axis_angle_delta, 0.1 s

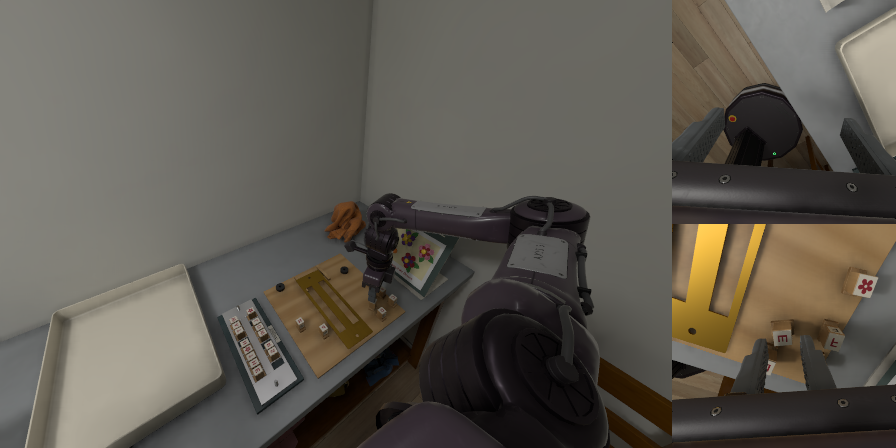R 353 -513 71, 0 0 -100, 26 -97 0, 30. L 444 266 292, 0 0 -100, 67 -75 0, 110. Base. Camera 113 -68 668, 54 -61 -58, -75 -66 0

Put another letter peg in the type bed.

right position: 0.1 0.2 0.0
left position: 0.0 0.0 0.0
base: 0.0 0.0 0.0
